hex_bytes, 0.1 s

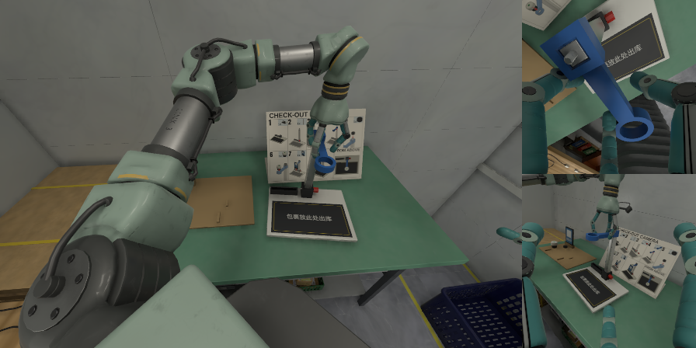R 465 250 187, -70 -9 71, 64 35 68, 142, tips 0 -82 147, 71 41 147, -71 41 147. L 174 317 475, 0 100 0, 100 0 -5, 58, tips 0 35 147, 34 -19 146, -32 -18 147. Base. Head 41 41. Camera 597, 0 66 75, 100 0 0

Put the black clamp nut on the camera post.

8008008008008008000008008008008008008008008008007FF7F48008008008009DB800800800800800800800800800800800800800800
